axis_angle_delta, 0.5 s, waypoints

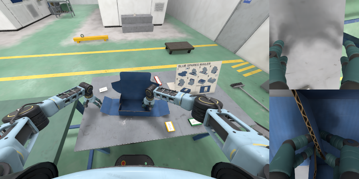R 509 -111 19, -1 1 -100, 2 100 1, 0, tips 18 3 126, 19 16 128, -19 6 125, -19 -7 125. L 523 361 31, 0 14 -99, 3 99 14, 112, tips 19 66 131, 19 -66 131, -19 -66 131, -19 66 131. Base. Head 0 50. Camera 124 0 707, 64 0 -76, 0 -100 0

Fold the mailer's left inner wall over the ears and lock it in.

right position: 0.2 0.1 -1.2; rotation: -0.58 -0.63 -0.51 0.8; thumb: 0.0 1.8 -1.3; index: 0.0 -2.4 -1.0; middle: 0.0 -1.5 -0.9; ring: 0.0 1.6 -0.9
left position: 0.3 0.0 -0.4; thumb: 0.0 -0.1 0.0; middle: 0.0 -0.1 0.0; ring: 0.0 0.0 0.0
base: 0.0 0.0 0.0
